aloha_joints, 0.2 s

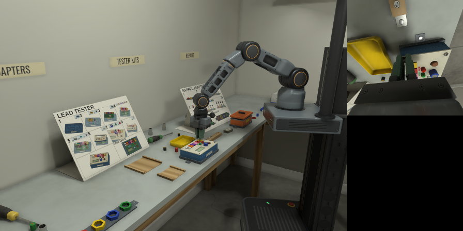R joints -22 57 84 2 38 -43, 543 203 65, 0 3 -100, -90 44 1, 7. Torso joints 584. Base. Camera 479 1469 540, 15 -95 -28, -99 -16 -1
[-0.389, 0.987, 1.471, 0.042, 0.669, -0.754, 0.08, 0.584, 0.000, 0.000, 0.000]

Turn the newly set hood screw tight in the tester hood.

[-0.389, 0.989, 1.465, 0.049, 0.676, -0.227, 0.00, 0.584, 0.000, 0.000, 0.000]
